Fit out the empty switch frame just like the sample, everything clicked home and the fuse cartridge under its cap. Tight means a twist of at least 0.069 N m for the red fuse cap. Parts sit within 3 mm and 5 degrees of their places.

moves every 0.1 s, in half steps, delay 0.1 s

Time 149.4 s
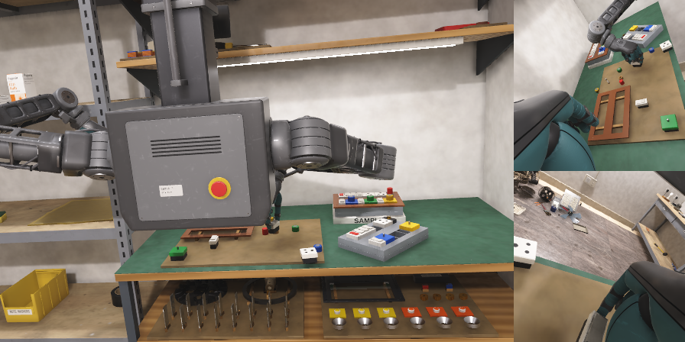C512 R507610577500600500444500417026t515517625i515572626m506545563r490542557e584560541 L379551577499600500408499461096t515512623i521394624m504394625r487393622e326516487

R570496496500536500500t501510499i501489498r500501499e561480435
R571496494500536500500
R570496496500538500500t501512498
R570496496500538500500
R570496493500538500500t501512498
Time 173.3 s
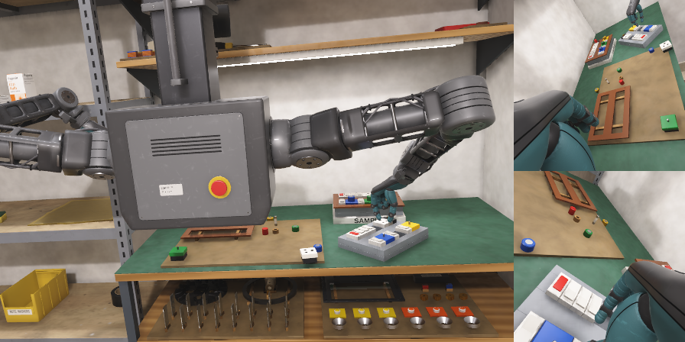C512 R588606562500600500440500580012t515527624i515566626m506544575r490540566e602519464 L379551577499600500408499461096t515512623i521394624m504394625r487393622e326515487

R413500564500518500500
R413500564500518500500
R412500567500518500500
R412500567500518500500
R414500565502520499500
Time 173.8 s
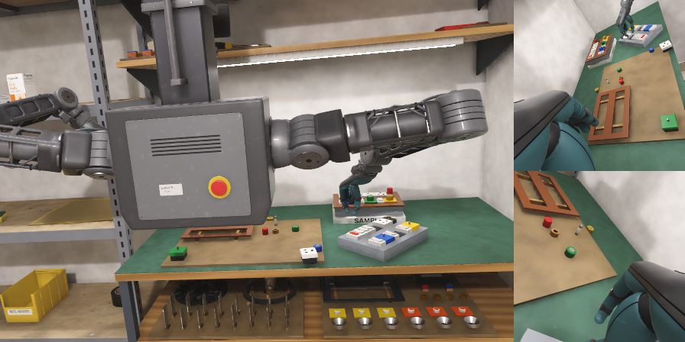C512 R565605579500600499453501588011t515528624i515566626m506544575r490540566e607527479 L379551577499600500408499461096t515512623i521394624m504394625r487393622e326515487

R414498565502520499500
R414500565500518500500
R414500565500518500500
R414500565502518499500
R413500564502518499500
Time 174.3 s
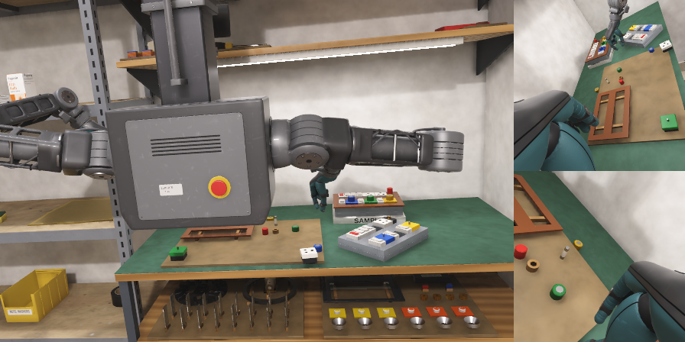C512 R542605596500600499469501595011t515528624i515566626m506544575r490540566e605550502 L379551577499600500408499461096t515512623i521394624m504394625r487393622e326515487

R413500564500518500500
R413500564500518500500
R413500564502518499500
R414502563502518499500
R423506555502516499500e431524577
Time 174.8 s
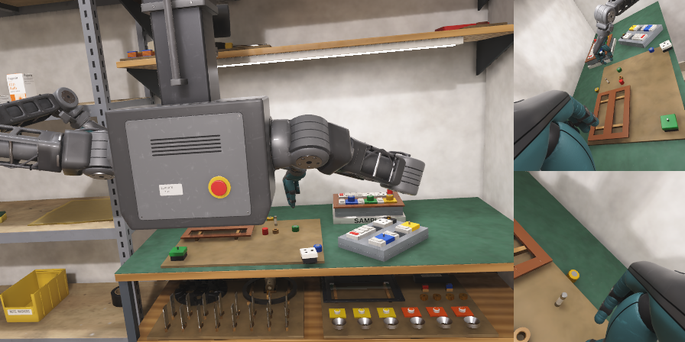C512 R520604614500600499485501599011t515528624i515566626m506544575r490540566e590568528 L379551577499600500408499461096t515512623i521394624m504394625r487393622e326515487

R438512545502512499500
R467524526
R487532509500502500500
R500526500
hold
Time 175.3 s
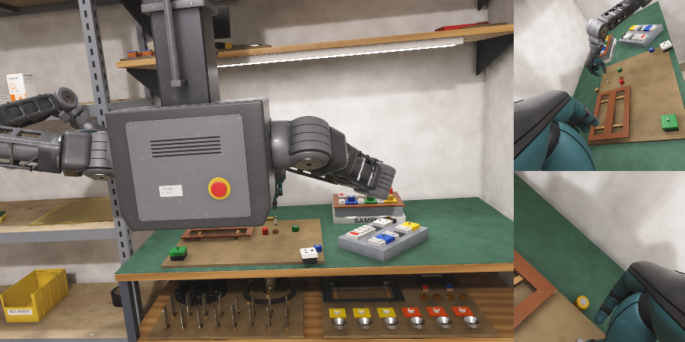C512 R507609623501600499494501600011t515528624i515566626m506544575r490540566e577573540 L379551577499600500408499461096t515512623i521394624m504394625r487393622e326516487

hold
hold
R502520499501500502500
R503538500504498502500
R502544499
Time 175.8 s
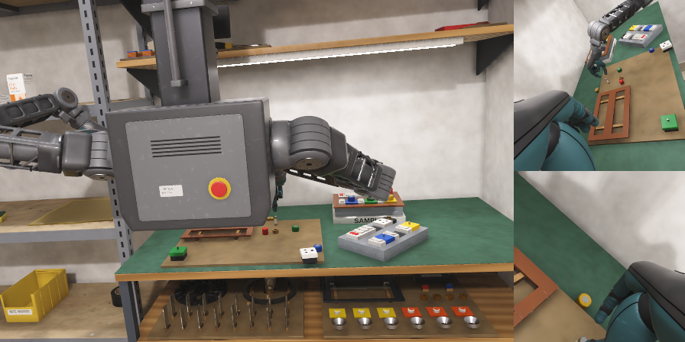C512 R507611624500600500494500600011t515528624i515566626m506544575r490540566e577574539 L379551577499600500408499461096t515512623i521394624m504394625r487393622e326516487

R502538499501500502500
R500524500
hold
hold
Rt500505500i501494500
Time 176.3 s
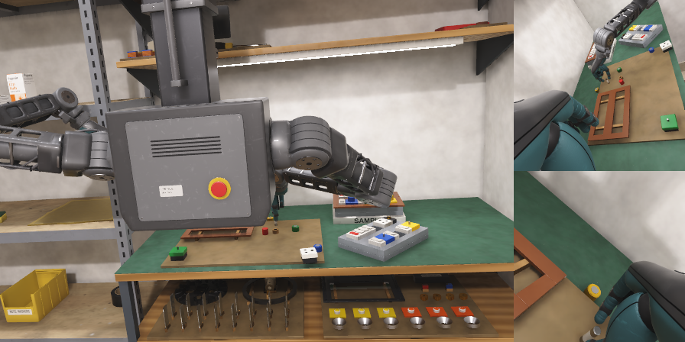C512 R507619623499600501494499600011t515528624i515566626m506544575r490540566e577577537 L379551577499600500408499461096t515512623i521394624m504394625r487393622e326516487

hold
Rt500505500i501494500
Rt500505500i500494500
Rt500504500i500495500
Rt499505500i500494500
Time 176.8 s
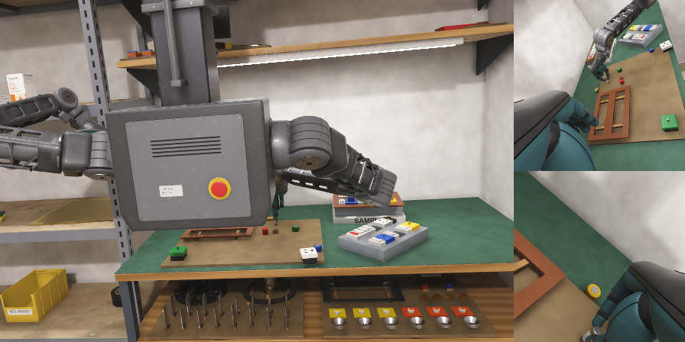C512 R507619623499600501494499600001t515535625i516558626m506544575r490540566e577577537 L379551577499600500408499461096t515512623i521394624m504394625r487393622e326516487

Rt500503499i501496499
Rt500507497i501492497m500500498r500500498
Rt501511496i502489495m500500497r500500497
Rt502512496m500500497
R500496500t502512496i502489496m500500497r500500497
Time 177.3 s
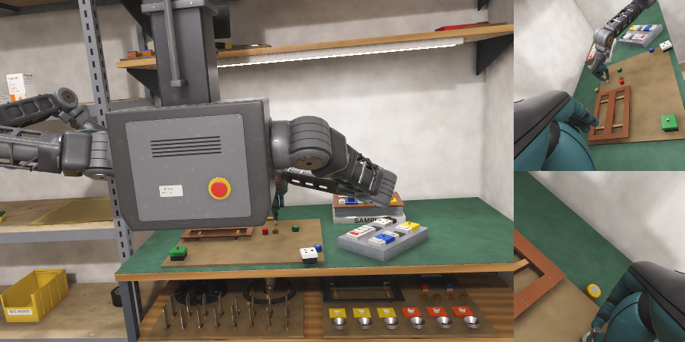C512 R507619623499600501494499600000t515536624i516556625m506544572r490541564e577577537 L379551577499600500408499461096t515512623i521394624m504394625r487393622e326516487

R500476500m500500497r500500497
R506456498m500500497
R533450490i502488496m500500497r500500497
R565456481
R592470472m500500497r500501497e565462447
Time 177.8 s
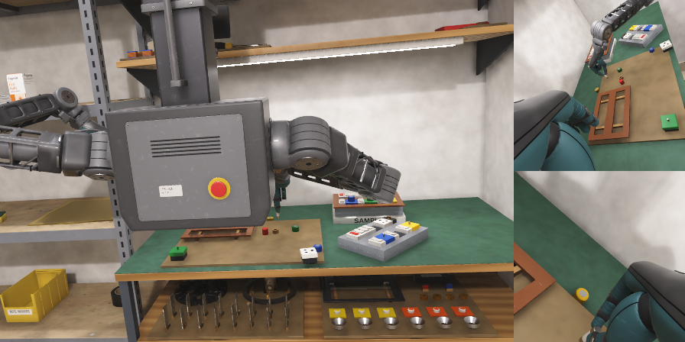C512 R512611622499600501494499600000t515536624i516556626m506544568r490541560e580574536 L378551577499600500408499461096t515512623i521394624m504394625r487393622e326516487

R601484467e569458433
R605490466m500500497r500501498e566458426
R605490466e560456423
R605488466m500500497r500501499e554448422
R605488466
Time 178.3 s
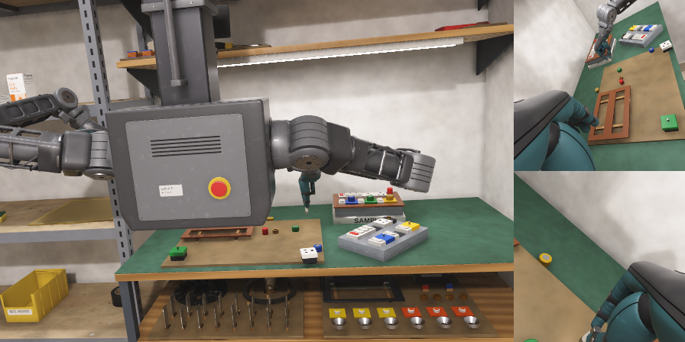C512 R541606612499600501494499600000t515536624i516556626m507544564r490542557e599561515 L379551577499600500408499461096t515512623i521394624m504394625r487393622e326516487

R605490466
R605490466
R606490467
R606490467
R603488467
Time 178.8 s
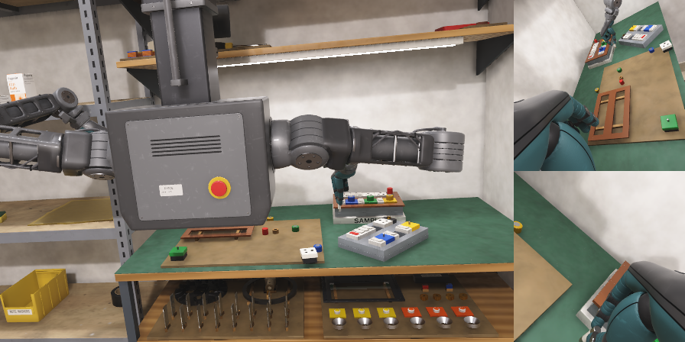C512 R566604604500600501494499600000t515536624i516556626m507544563r490542556e606548499 L379551577499600500408499461096t515512623i521394624m504394625r487393622e326515487

R603488467
R606488467
R603490467501500502500
R592496469
R577504474
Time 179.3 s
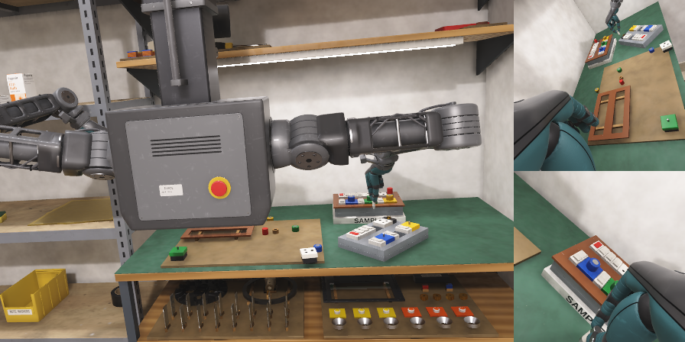C512 R593601595499600502494498600000t515536624i516556626m507544563r490543556e608532484 L379551577499600500408499461096t515512623i521394624m504394625r487393622e326515487

R547520484
R519532494
R502526499
hold
R500500500
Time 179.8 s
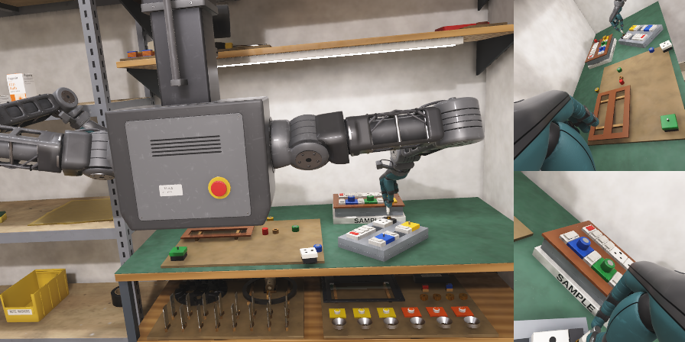C512 R602606592499600502493498600000t515536624i516556626m507544563r490543556e607529482 L379551577499600500408499461096t515512623i521394624m504394625r487393622e326515487

hold
R498502501502500499500
R500506497509500498500
R502512493513500497500
R502514493512500498500
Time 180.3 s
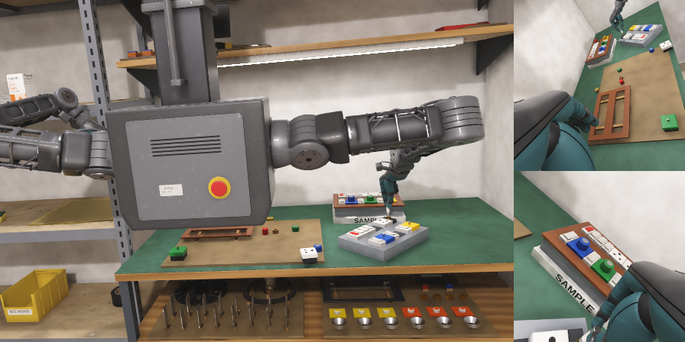C512 R602606592500600506493494600000t515536624i516556626m507544563r490543556e607529481 L379551577499600500408499461096t515512623i521394624m504394625r487393622e326515487

R500514497
R498518501
R500528500
R499532498
R499528498
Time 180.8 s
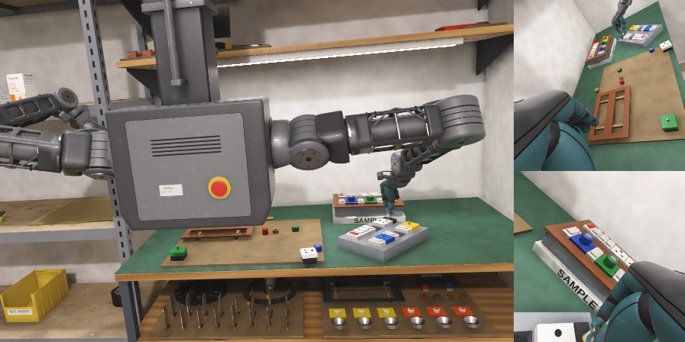C512 R602613591501600509493491599000t515536624i516556626m507544563r490543556e607529481 L379551577499600500408499461096t515512623i521394624m504394625r487393622e326515487

R500516500t503511497m500501500r500501499
hold
hold
hold
Rt501505498i501494498
